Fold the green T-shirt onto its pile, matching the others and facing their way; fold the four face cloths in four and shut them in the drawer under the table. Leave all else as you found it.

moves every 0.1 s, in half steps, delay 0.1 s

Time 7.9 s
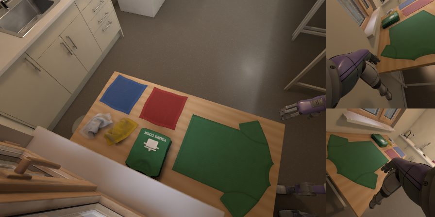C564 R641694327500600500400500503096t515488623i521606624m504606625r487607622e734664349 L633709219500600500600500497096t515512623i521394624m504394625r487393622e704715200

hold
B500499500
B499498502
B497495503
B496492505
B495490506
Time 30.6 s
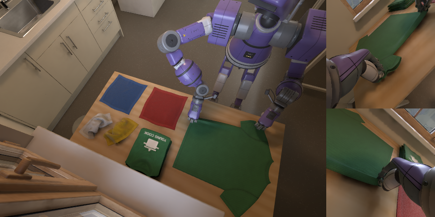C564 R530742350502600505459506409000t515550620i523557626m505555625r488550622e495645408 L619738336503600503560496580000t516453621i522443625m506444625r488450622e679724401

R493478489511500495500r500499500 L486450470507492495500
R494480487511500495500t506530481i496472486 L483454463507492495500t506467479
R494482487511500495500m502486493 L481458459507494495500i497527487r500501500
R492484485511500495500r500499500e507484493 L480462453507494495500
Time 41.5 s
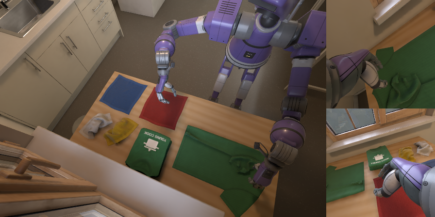C564 R493709365549579463425516436040t515519624i521575625m504575626r487575621e503691469 L590721268507598516539483591040t515481624i521425625m504426625r487425622e640690338

R506574454514484528500e542590419
R524560441514480528500e543576407
R538546431514478528500e544564399
R546530428515478526500e542548399
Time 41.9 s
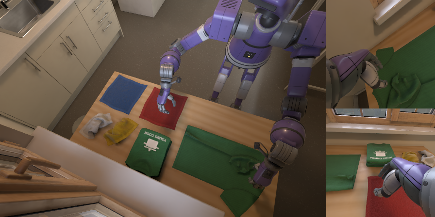C564 R495724355535591478432508428040t515519624i521575625m504575626r487575621e513708449 L590721268508598516539483591040t515481624i521425625m504426625r487425622e640690338

R553516425513476524500e543536397
R555500427511476524500e542522403
R554488433509476523500e539512408
R551480438509478523500e536504418
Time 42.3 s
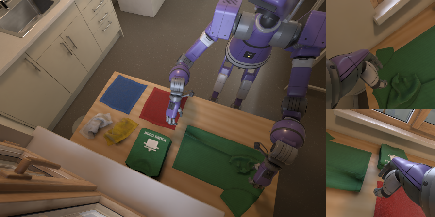C564 R506727339520598491445504417040t515519624i521575625m504575626r487575621e522713427 L590721267508598516539483591040t515481624i521425625m504426625r487425622e640690338

R548478446507482521500e532498428
R543474455506484517500e529494439
R537476463504486515500e525494449
R528480472502490512500e519494462
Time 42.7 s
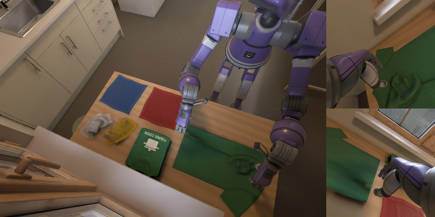C564 R516722328506600498457501410040t515519624i521575625m504575626r487575621e528712413 L590721267508598516539483591040t515481624i521425625m504426625r487425622e640690338

R521486481503494508500e514496474
R512490489501496504500e508496485
R505496497
hold
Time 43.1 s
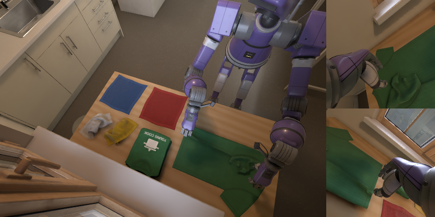C564 R520719325500600500461500408040t515519624i521575625m504575626r487575621e530711409 L590721267507598516539483591040t515481624i521425625m504426625r487425622e640690338

hold
R500498500 L500498500
hold
R500498500e497510492 Le505510493
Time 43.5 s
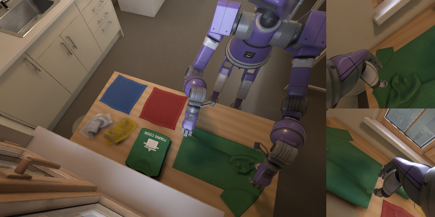C564 R520718325500600500461500408040t515519624i521575625m504575626r487575621e530711409 L590721268507598516539483591040t515481624i521425625m504426625r487425622e640690338

Re494520487 L500498500e506518489
R500498500e492522483 Le502524488
Re491522481 Le500524488
Re491524479 Le498528486
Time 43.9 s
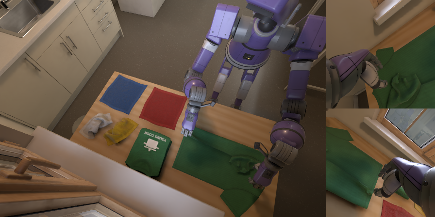C564 R520718325500600500461500408040t515519624i521575625m504575626r487575621e529716406 L590721268507598516539483591040t515481624i521425625m504426625r487425622e640695336

Re491526477 Le498528486
Re491526475 Le496528485
Re491526475 Le496528485
Re491524475 Le496526485
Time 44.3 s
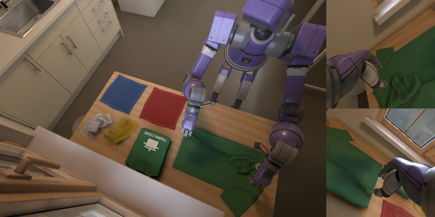C564 R520718325500600500461500408040t515519624i521575625m504575626r487575621e527722401 L590721268507598516539483591040t515481624i521425625m504426625r487425622e640701333

Re491522475 Le496526485
R500500500e491522475 L500500500e494524487
Re491522475 Le494524487
R500500500e493518477 L500500500e494520487
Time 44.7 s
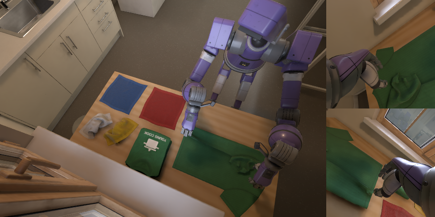C564 R520718325500600500461500408040t515519624i521575625m504575626r487575621e525726395 L590721268507599516539483591040t515481624i521425625m504426625r487425622e639706330

Re495514481 Le495516489
Re489508488 L500500500e497512492
R500502500e478504497 Le497512494
Re475500503 L500502500
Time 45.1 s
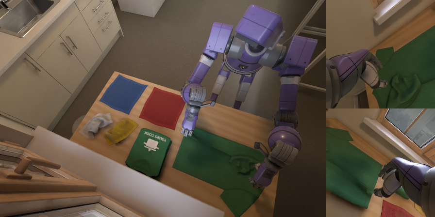C564 R520718325500600500461500408040t515519624i521575625m504575626r487575621e522729393 L590721268507599516539483591040t515481624i521425625m504426625r487425622e638709328

R500502500
hold
hold
hold
hold
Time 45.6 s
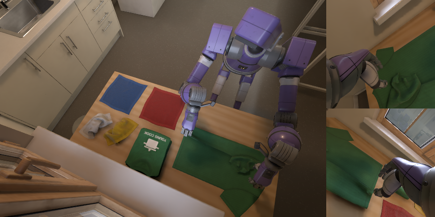C564 R520719325500600500461500408040t515519624i521575625m504575626r487575621e521728393 L590721268507598516539483591040t515481624i521425625m504426625r487425622e638710328

R500502500 L500504500
R500504500e499496508 Le501496504
Re500492514 Le503492506
Re502488516 L500502500e505488509
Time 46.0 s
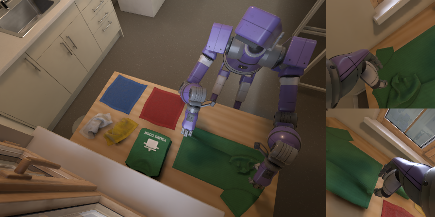C564 R520719325500600500461500408040t515519624i521575625m504575626r487575621e521727394 L590721268507599516539483591040t515481624i521425625m504426625r487425622e638709328

Re505488519 Le505486511
Re507484521 Le505482511
Re507482523 L500504500e504480513
R500504500e507480525 Le506478513
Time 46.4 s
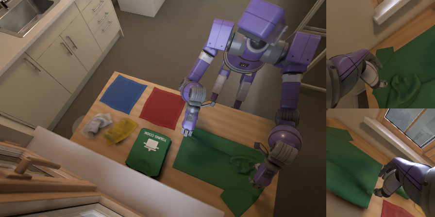C564 R520719325500600500461500408040t515519624i521575625m504575626r487575621e522724398 L590721268507598516539483591040t515481624i521425625m504426625r487425622e639705331

Re509478525 Le506476513
Re509478525 Le504476515
Re509474525 Le504472515
R500502500e509474525 Le504472515
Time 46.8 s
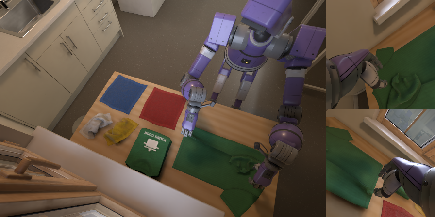C564 R520719325500600500461500408040t515519624i521575625m504575626r487575621e524719404 L590722267507598516539483591040t515481624i521425625m504426625r487425622e640699334

R500500500e509474521 L500502500e502472512
Re507476519 L500500500e502474512
Re506480517 Le501478510
R500498500e504484513 L500500500e501484508
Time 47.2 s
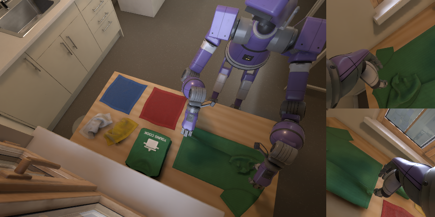C564 R520719325500600500461500408040t515519624i521575625m504575626r487575621e525713408 L590722267508598516539482590040t515481624i521425625m504426625r487425622e640694336

Re503490506 L500498500e501488504
L500498500e502494502
hold
L500498500
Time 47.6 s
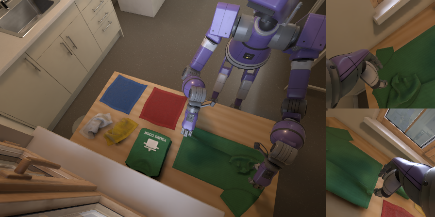C564 R520719325500600500461500408040t515519624i521575625m504575626r487575621e526712409 L590722268508598516539483590040t515481624i521425625m504426625r487425622e640692337

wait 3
R500498502
R501500504 L501498504 B501500500
R503500508 L503498508 B504501500
R502500512 L503500510 B506501500
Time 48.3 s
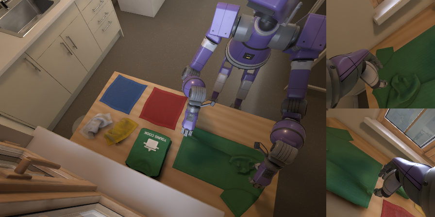C564 R520719325500600500461500408040t515519624i521575625m504575626r487575621e526712409 L590721268508598516539483591040t515481624i521425625m504426625r487425622e641693337

R502500512 L502502512 B508501500
R504500517 L506502517 B509501501
R505500523 L505498521 B511501501
R507500523 L505498523 B512501500
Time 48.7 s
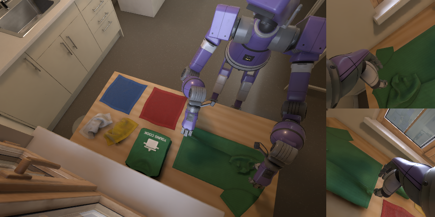C564 R520719325500600500461500408040t515519624i521575625m504575626r487575621e525713409 L590721268507599515539483591040t515481624i521425625m504426625r487425622e642695335

R507500525 L506500527 B513501500
R508500527 L506500527 B514502501
R510498532 L508500529 B515502501
R510500530 L510500530 B516502501
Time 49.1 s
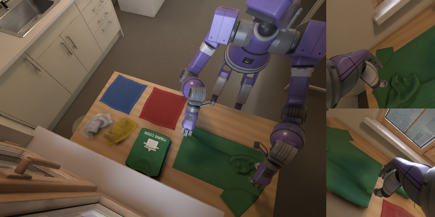C564 R520719325500600500461500408040t515519624i521575625m504575626r487575621e522716407 L590721268507599515538483591040t515481624i521425625m504426625r487425622e643700331

R508500529 L508502529 B516502500
R508500531 L506500531 B516502500
R508500531 L508500531 B516502501
R508500531500502500500 L510500530 B515502501
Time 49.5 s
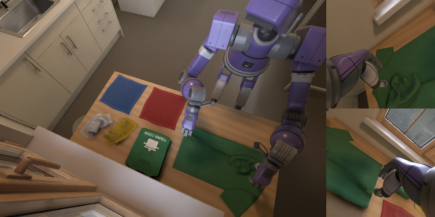C564 R520719325500600500461500408040t515519624i521575625m504575626r487575621e520718405 L590721268507599515538483591040t515481624i521425625m504426625r487425622e644704327

R508500529 L508500527 B515501501
R508500527 L506500527502502500500 B514501500
R507500525 L505500525 B513502500
R507500523 L507500523 B512502500
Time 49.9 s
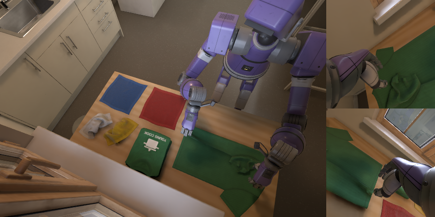C564 R519719325500600500460500408040t515519624i521575625m504575626r487575621e519719404 L589721268507598516539483590040t515481624i521425625m504426625r487425622e645707324

R507500521 L507500521500500500500 B511501501
R503500519 L503500519 B509501501
R502500516 L502500514 B507501500
R503500510 L503498508 B505501500
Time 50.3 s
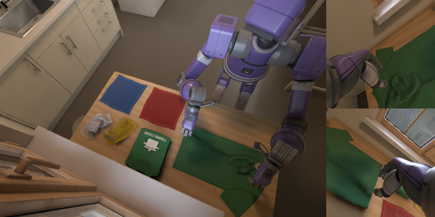C564 R519719325500600500460500408040t515519624i521575625m504575626r487575621e518720403 L589721268507598516539483590040t515481624i521425625m504426625r487425622e646708322

R503500506 L503498508 B504500500
R501500504 L501500504
hold
hold
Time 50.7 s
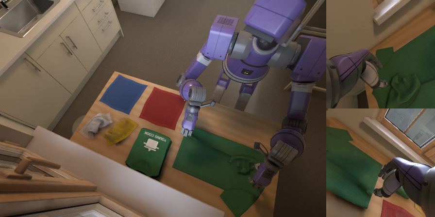C564 R519719325500600500460500408040t515519624i521575625m504575626r487575621e517720403 L589721268507598516539483590040t515481624i521425625m504426625r487425622e646709321

hold
hold
hold
hold
R502504502502500500500m500499500 L499502504r500501500
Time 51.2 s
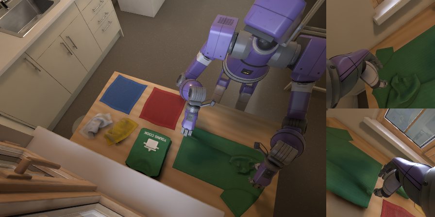C564 R519719325500600500460500408040t515519624i521575625m504575626r487575621e518720403 L589721268507598516539483590040t515481624i521425625m504426625r487425622e646709321

R505520511511500495500r500496500 L501518518506498497500t500499500i500501500m500501500r500504500
R507540519519500491500t500511498i500494499m500496499 L503534537513498496500t500489498i500506499m500503499
R509548525524500489500t500502500i500498500m500497500r500499500 L502542545513498496500t500498500i500501500m500502500r500502500
R510552528526500489500t500506499i500496499m500497499r500499500 L502542547513496494500t500495499i500503500r500501500
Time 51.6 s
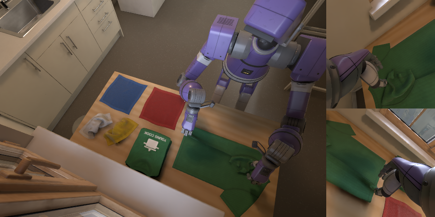C564 R521725329504599510461511409032t515524623i521571625m504572625r488571621e518720403 L590726273509597522537477590032t515475623i521429625m504428624r487429622e646711323

R511550526526500489500t502520495i500488498m500493498e499500506 L502542545515496494500t501481495i500511498m500506499
R511548522524500489500t500502500i500498500m500499500e484492510 L502542543515498494500t500500501i500501500m500500501
R506542517515500494500t501510498i500494499m500496500e486494516 L502538529t501490498i500506499m500504499
R503532508t499487503i500506501m500503501e498500518 L503530510t499511503i500495502m500499501
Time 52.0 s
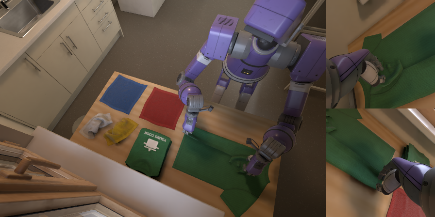C564 R523736335512595528462530412018t516533622i521565624m504568625r488571621e517720406 L590736283512594531534466588021t516468623i521434624m504430625r487429622e646716329

R503532505502500498500t499490502i500505501 L503530505i500496501
R502528502 L500528500
R497518494 L496518487
R492506483 L491506475
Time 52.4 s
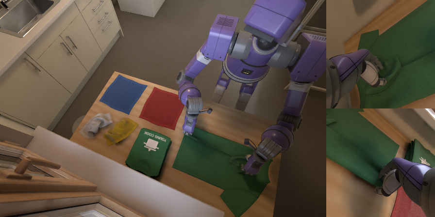C564 R523742335513595529462532413031t515524624i521570625m504570625r488571621e518721409 L590742283513594532534466588030t515476625i521430625m504430625r487429622e647717331

R489500476 L488500468
R489500476 L488500468
R489500476 L488500470
R491500477 L488500468
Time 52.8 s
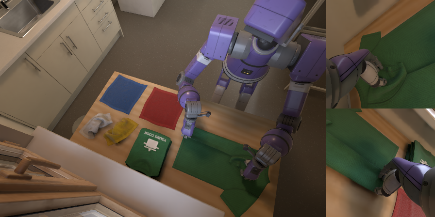C564 R521742331513595529462531413031t515524624i521570625m504570625r488571621e517720406 L588742277513594532534466587031t515476625i521430625m504430625r487429622e645715328

R491500479 L488500468
R491502479 L488500468
R489500476 L488500470
R491500479 L490500472
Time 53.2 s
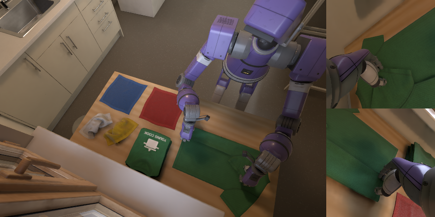C564 R519742325513595529462532413031t515524624i521570625m504570625r488571621e517719400 L586742269513594532534466587031t515476625i521430625m504430625r487429622e640711323

R494500487 L495500481
L499500494
hold
hold
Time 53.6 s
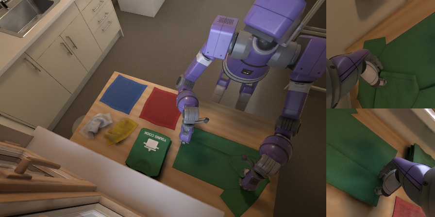C564 R518742323512595529462531413031t515524624i521570625m504570625r488571621e517719399 L585742267513594532534466588031t515476625i521430625m504430625r487429622e639710322

R492484485492500503500 L494484485494496503500
R486468470485500506500 L490468470485492506500
R483460463483500508500 L487460464483490506500
R481464459483500508500 L487466462483490506500
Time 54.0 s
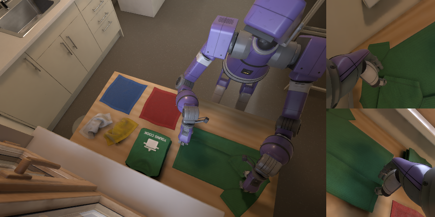C564 R516737318509597521462522410031t515524624i521570625m504570625r488571621e516718396 L583736261508597524531474592031t515476625i521430625m504430625r487429622e638708321

R477482448485500508500 L481484451483492506500
R472502438489500507500 L474504440485494504500
R469510429489500505500 L471512433488496502500e481466473
R468512427489500505500 L471512431487496504500e482460471
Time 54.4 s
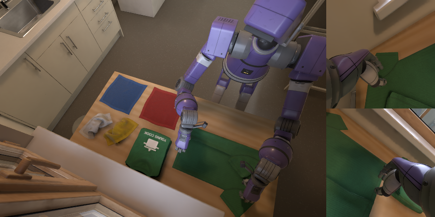C564 R510735304505599511461512409032t515524624i521570625m504570625r488571621e515715389 L577735249505599514527485595031t515476625i521430625m504430625r487429622e633703317

R468512427489500505500 L473510432485496504500e473464478
R469512429487500504500 L471510433485496504500
R467512429487500504500 L469512431485494504500
R471512433489500505500 L473512436485494504500
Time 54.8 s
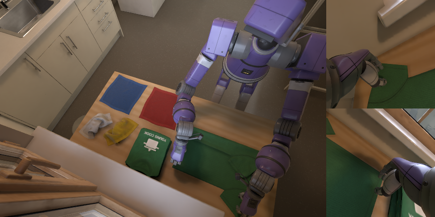C564 R504738290502600504461505408032t515524624i521570625m504570625r488571621e516712383 L572737235502600505525494597031t515476625i521430625m504430625r487429622e628696313

R483520459494500503500 L483520461
R494528485 L494526487496500501500
R500520500498500502500 L498520500
hold
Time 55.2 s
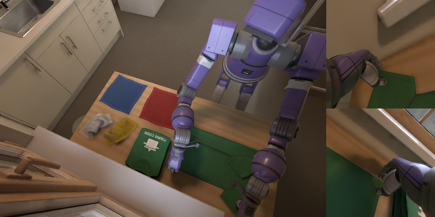C564 R500742283500600501461500408032t515524624i521570625m504570625r488571621e518710378 L569742228500600500523500597031t515476625i521430625m504430625r487429622e620690312

hold
hold
R500508500 L502508500
R498516498 L502514500
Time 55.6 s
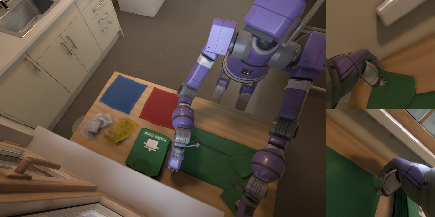C564 R500743283500600500461500408032t515524624i521570625m504570625r488571621e518711378 L569743228500600500523500597031t515476625i521430625m504430625r487429622e620690312

R498518498 L502518500
R498516498 L500516498
R500510500 L500512498
hold
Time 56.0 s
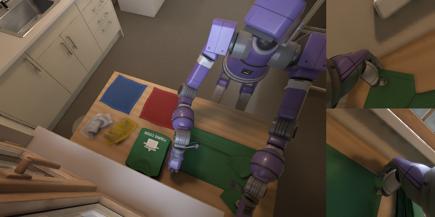C564 R500745282500600500461500408032t515523624i521570625m504570625r488571621e518711378 L569746228500600500523500597031t515476625i521430625m504431625r487429622e619690312

Lm500499500
hold
Rt500502500i500498500m500498500r500498500 Lt501495500i500503500m500502500r500503500
R500504502t500504500i500496500m500496500r500496500 L502504502t500494500i500505500m500504500r500505500
R501504504i500496500m500496500r500496500 L501504506t500494499i500505500m500504500r500505500
R501504506t500504500i500496500m500496500r500496500 L503504506t500494499i500505500m500504500r500505500
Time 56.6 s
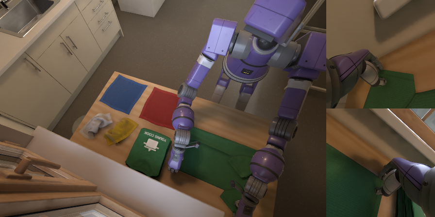C564 R500745283500600500461500408027t515525624i521567625m504568625r488568621e518711378 L569745228500600500523500597025t515473625i521433625m504433625r487433622e620691312

R501504506t500504500i500496500m500496500r500496500 L503504506t500495500i500505500m500504500r500505500
R501504506i500496500m500496500r500496500 Li500505500m500504500r500505500
R501504506t500503500i500496500m500496500r500496500 L501502504t500496500i500505500m500504500r500505500
R501504506t500503500i500496500m500496500r500496500 L503504506t500495500i500505500m500504501r500505500
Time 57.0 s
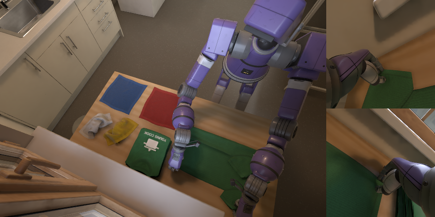C564 R501745284500600500461500408017t515530624i521563625m504563625r488563621e518712379 L570745229500600500523500597014t515468625i521439626m504438625r487439622e621692313

R503504506i500495500m500496500r500496500 L503504506t500495500i500506500m500504501r500505500
R503504506t500502500i500495500m500496500r500496500 L501504506t500495500i500506500m500505500r500505500
Rt500502501i500495500m500496500r500496500 L501504506t500494500i500506500m500505500r500505500
R501504504t500502501i500495500m500496500r500495500 Lt500494500i500506499m500505500r500506500
